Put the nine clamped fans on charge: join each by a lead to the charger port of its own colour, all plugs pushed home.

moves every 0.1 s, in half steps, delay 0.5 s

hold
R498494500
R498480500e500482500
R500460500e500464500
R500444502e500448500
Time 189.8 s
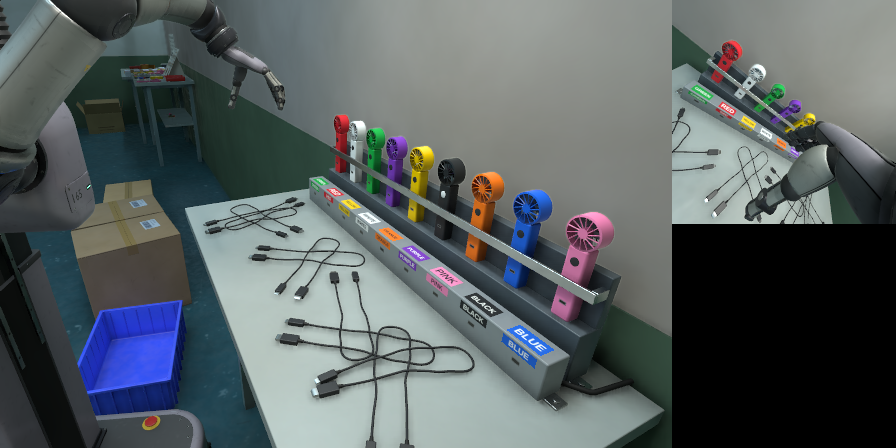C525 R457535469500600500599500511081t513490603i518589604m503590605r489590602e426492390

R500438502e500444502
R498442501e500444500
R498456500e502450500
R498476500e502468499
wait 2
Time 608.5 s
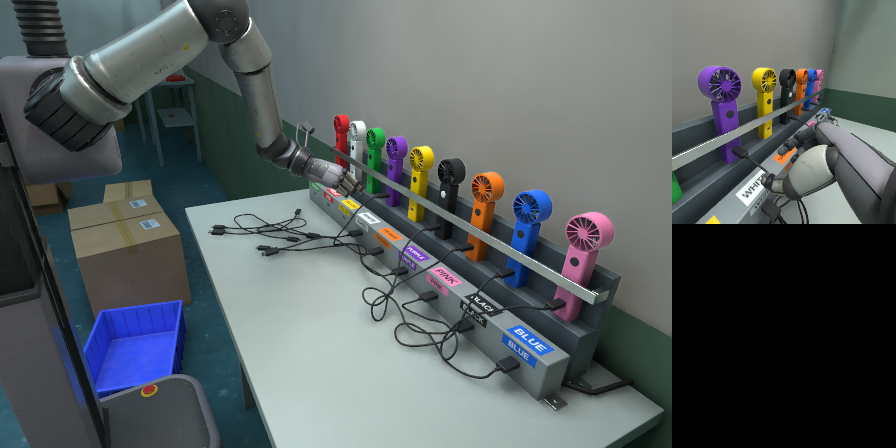C525 R505580462561567543568484429018t513518604i513561605m506537562r492534555e453492424

R457530490502426494500
R460528490501426496500
R462528491501426498500
R463526492500426500500e510520477
R466526495499426502500
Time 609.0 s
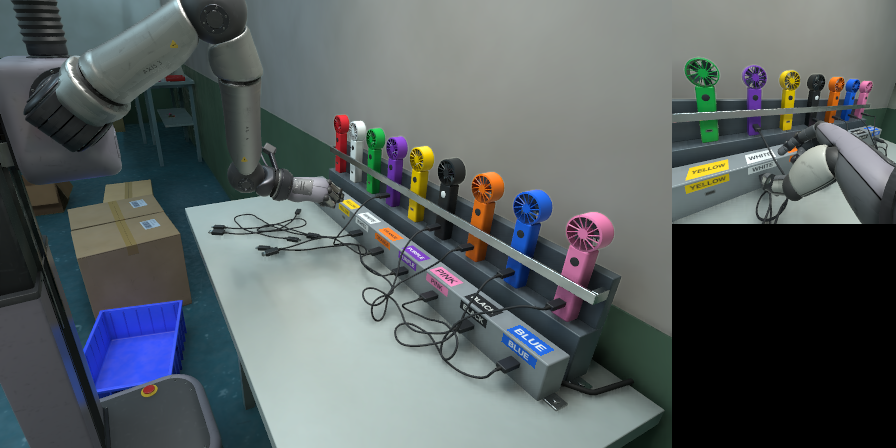C525 R495585459537564567593476472018t513518604i513561605m506537562r492534555e455494414

R471524495498426503500
R474524495496426505500
R477524497494426505500
R478522499492426507500
R479524502491426506500
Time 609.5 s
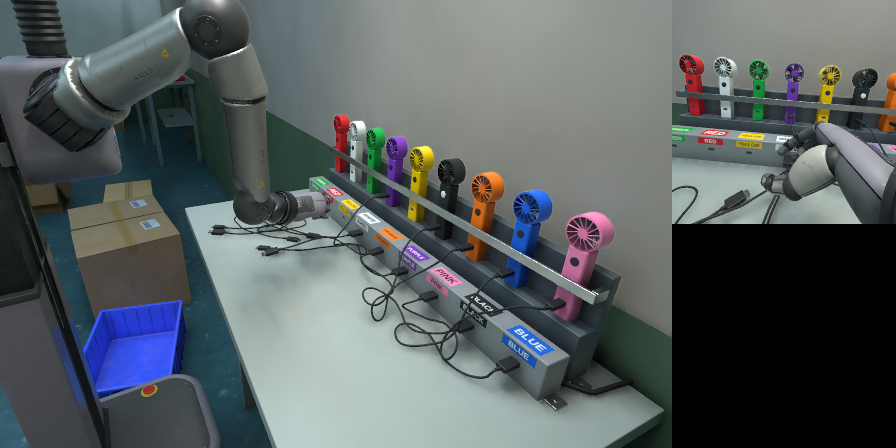C525 R486591458499563578594474522019t513518604i513561605m506537562r492534555e457499407

R479524502491426506500
R479524502491426506500
R480524503489428504500
R482526504486428505500
R481528506486428502500
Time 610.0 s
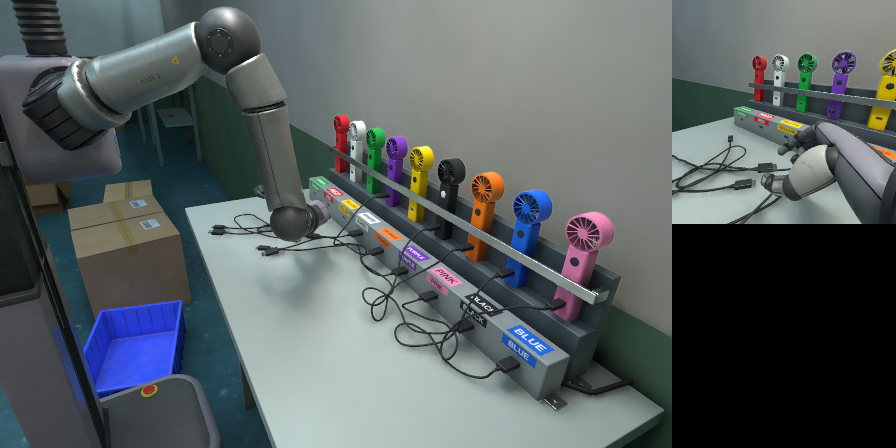C525 R480596456458565563570480568019t513518604i513561605m506537562r492534555e460505413

R481528506486428502500
R481528506484430501500
R484524505486438499500
R484520505487448498500
R488516503491460498500
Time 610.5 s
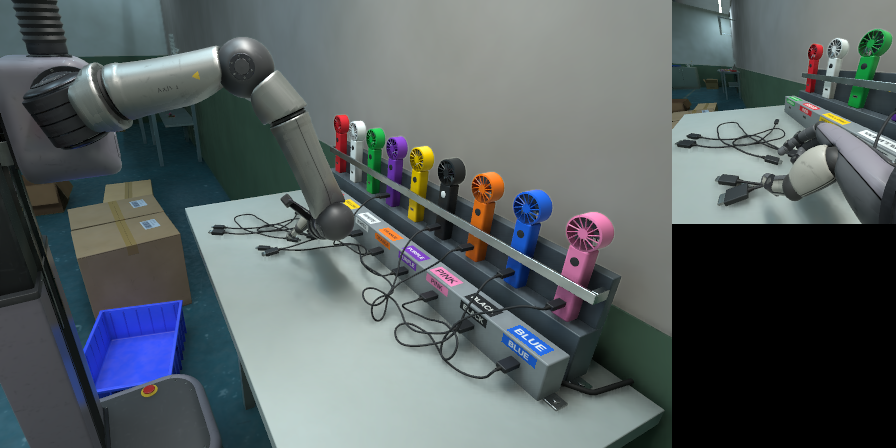C525 R476602455431567527526488596019t513518604i513561605m506537562r492534555e462516426

R489512502493470500500
hold
hold
hold
hold
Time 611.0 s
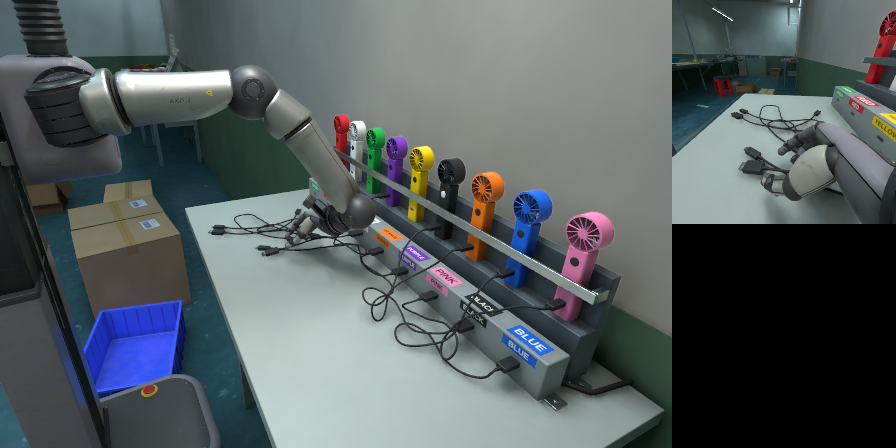C525 R472607455427568489483498598019t513518604i513561605m506537562r492534555e461526437

R484494498502500491500t500502500i500497500
R470492497503500482500t500508499i500492499m500500499r500500499
R459488494505498476500t500503500i500497500m499500500r500500501
R453488492507498475500t500499500i500501500e485424506
R454490491507498475500m500500501r500500501e484428501
R456494492505500476500
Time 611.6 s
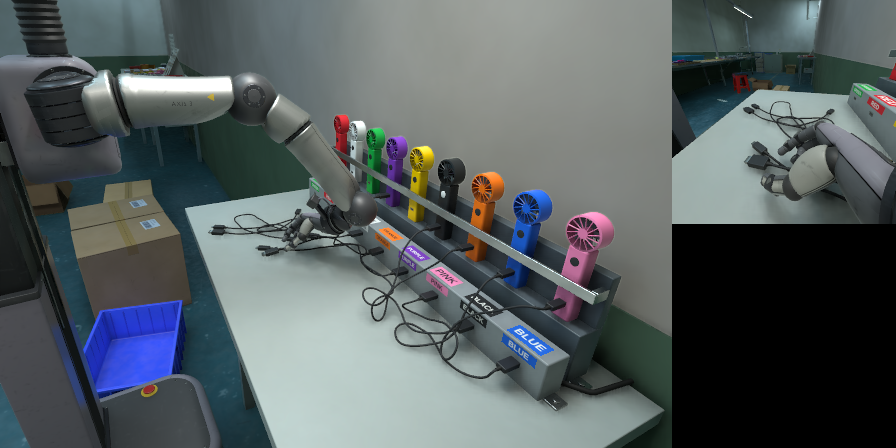C525 R472609455428567482476500597018t513518604i513561605m506537562r492534555e460527439

R466506495503500482500
R480520497501500488500
R499526502
R514524505
R524514508
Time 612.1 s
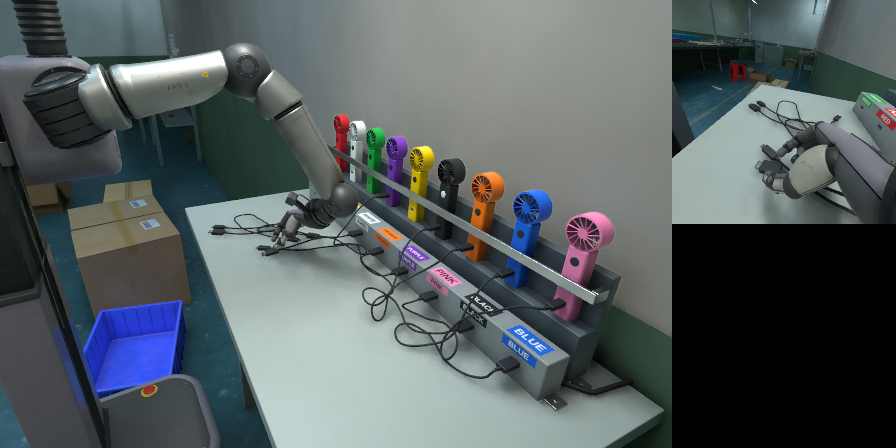C525 R464607453441579485475500597015t513520604i513558605m505537562r492534556e457512440

R524506508t500502500i500498500
R518504506t500504499i500496499m500500499r500500499
Rt501509499i501491498m500500497r500500497
Rt500502500i500498500m499500500r500500499
R498498503t499501501i499498501m500500501r500500501
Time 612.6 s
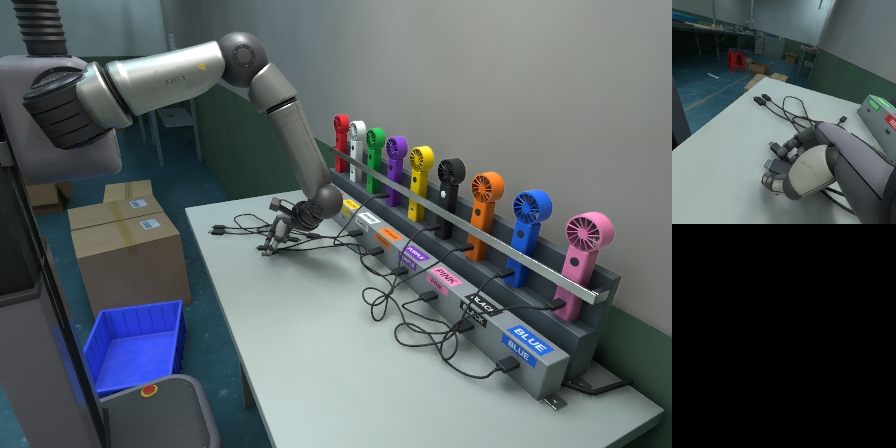C525 R463611453446583486475500597016t513519604i513559605m506537563r492534556e458514441

R496498505i499500500
Rt500509498i501491497m500500498r500500499
Rt502517495i503484495r500500497
Rm500500497
R498498499i502486495m500500497r500500498
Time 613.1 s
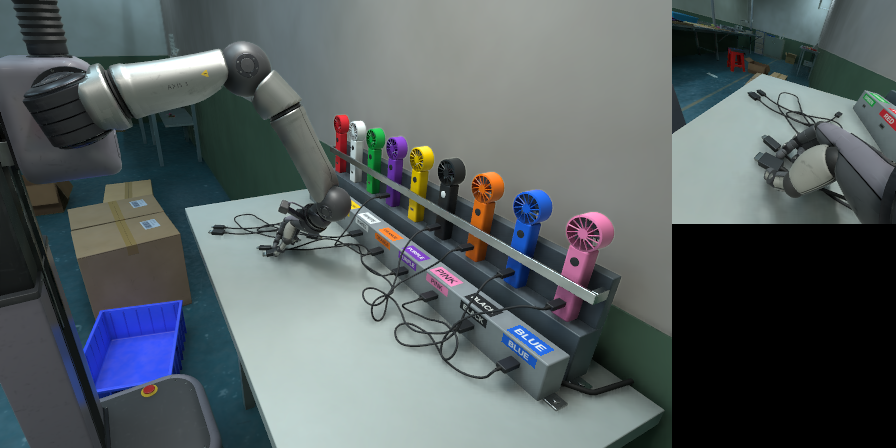C525 R466612454446583486475500597009t513524604i513554605m505537561r492534554e458516441

R500498497r500500498
R500494497t502515495m500500497r500500498
R498490499r500500498
R498482499
R497476500m500500498r500500498
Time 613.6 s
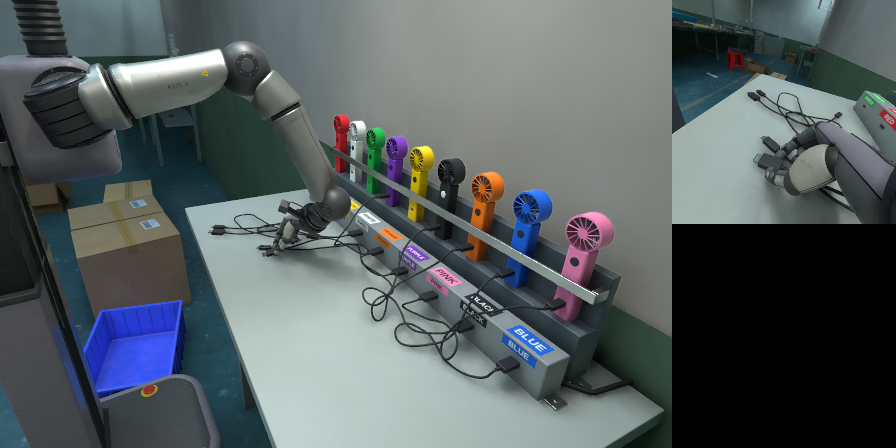C525 R466612455446583486475500597006t513526604i514551605m505537560r492534553e458515441

R497480500
hold
Rm500500498r500501499
R499498502
hold
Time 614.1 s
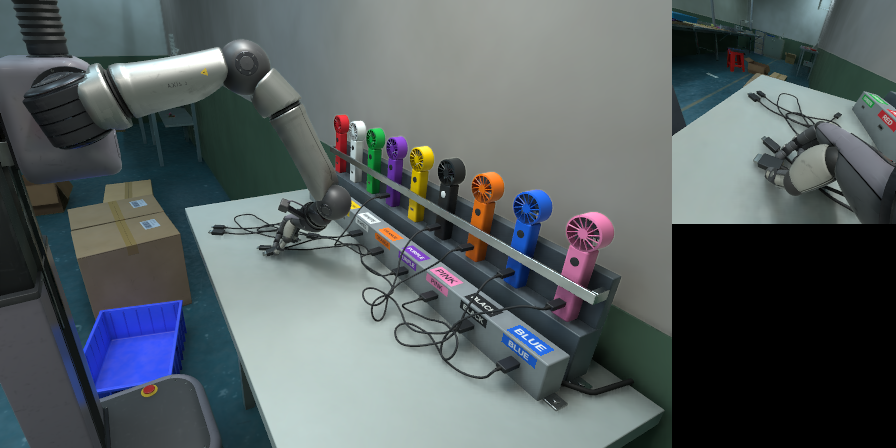C525 R466611454446583486475500597005t513526604i513551605m505537556r492534550e458514441

hold
R500490503500512500500m500501499r500501499
R505482506500526503500
R512470511500546503500
R515466514499560504500e499458464
R520466517499570504500
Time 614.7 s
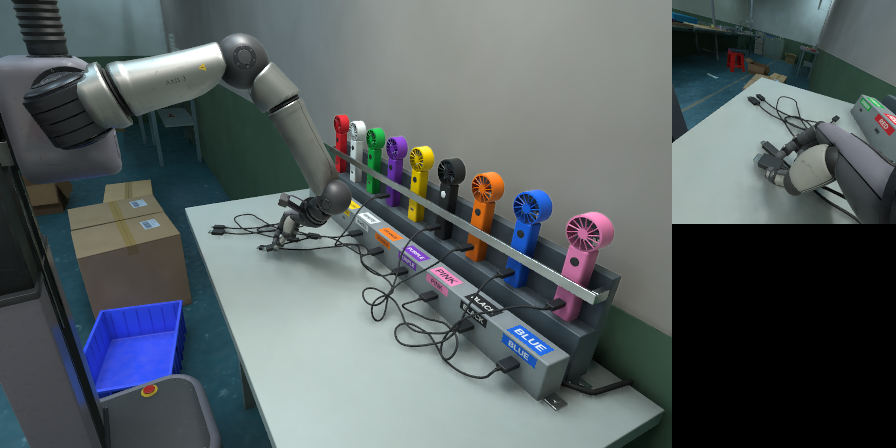C525 R466609454446583486475500597005t513526604i513551605m506537553r492535548e457513441

R520472520501574506500
R520478523501574506500
R520484523504576505500
R519488524504574505500
R519492524504576505500
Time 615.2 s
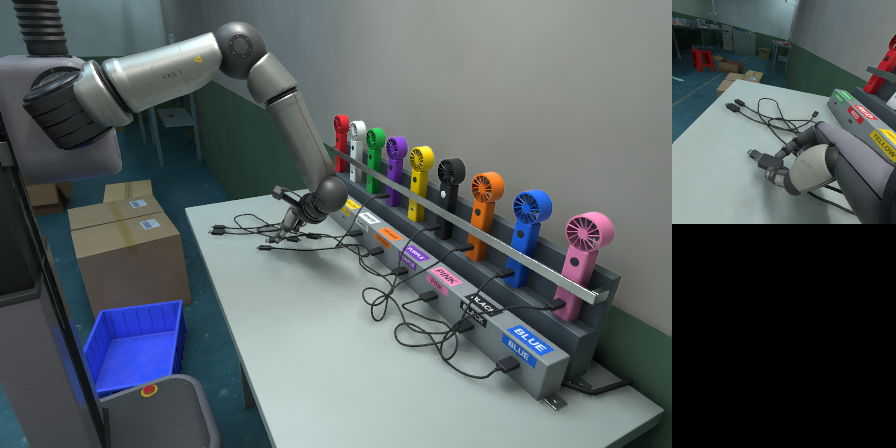C525 R468604457442582504507500600006t513526604i513551605m506538552r492536547e457506436

R519496524502574504500
R519496524503574502500
R518498526503574502500
R517498528505574504500
R517500528505574504500
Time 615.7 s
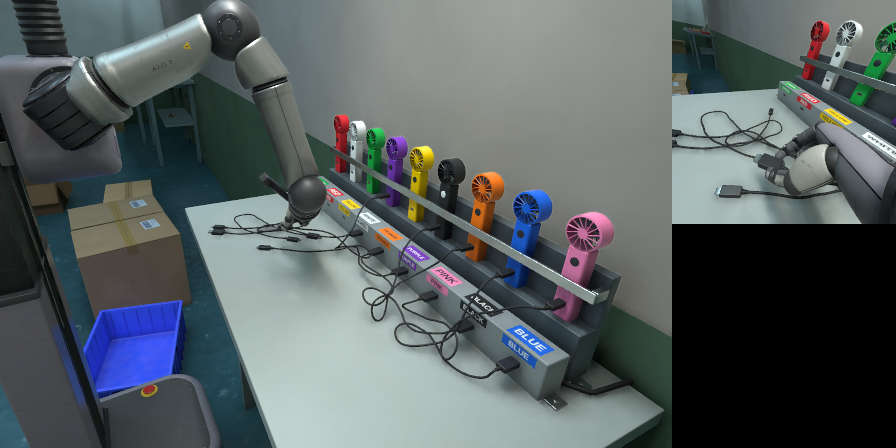C525 R473600463450579535558500582006t513526604i513551605m506538552r492536547e456499429

R519500527506576502500
R519502527504576501500
R519504527504576501500
R521506526506576499500
R519506524506576499500e477512580
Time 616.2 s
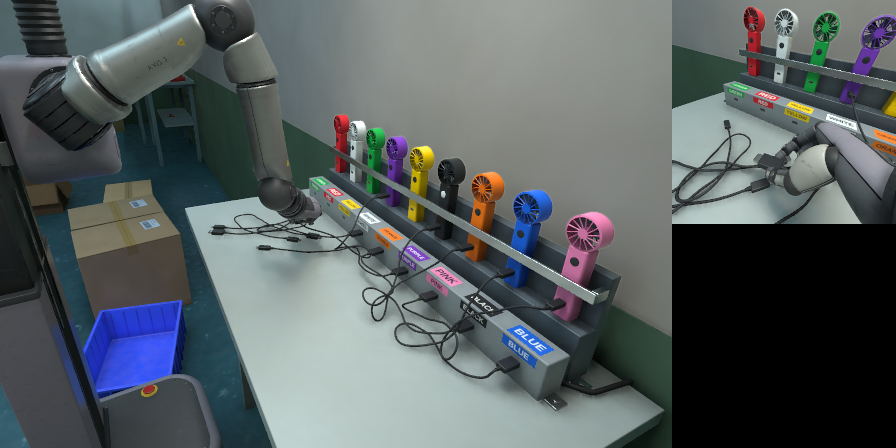C525 R478600469474576559591500540006t513526604i513551605m506538552r492536547e455496426

R522506524504576498500
R522508524504576498500
R523510525505576496500
R523512525505576496500
R525512524505576496500
